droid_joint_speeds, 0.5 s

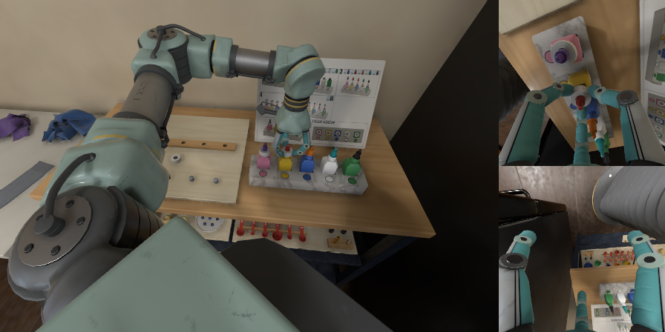R joints 155 48 -138 130 -80 88 123, 335 -254 1122, 0 0 -100, 0 100 0, 142, tips 0 -82 147, 71 41 147, -71 41 147. L joints 100 48 -101 104 -116 102 71, 490 253 976, 0 0 -100, 69 72 0, 28, tips 0 20 146, 19 -11 146, -21 -12 146. Torso joints 370. Base. Head 41 49. Camera 84 51 1402, 50 43 -75, 65 -76 0

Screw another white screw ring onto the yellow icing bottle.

[0.00, 0.00, 0.00, 0.00, 0.00, 0.00, 0.00, 0.00, 0.000, 0.000, 0.000, 0.000, 0.000, 0.000, 0.000, 0.000, 0.000, 0.12, -0.04, -0.18, -0.02, 0.14, -0.14, -1.89, 0.91, 0.000, 0.000, 0.000, 0.000, 0.000, 0.000, 0.000, 0.000, 0.000, 0.000, 0.000, 0.000, 0.000, 0.00, 0.00]
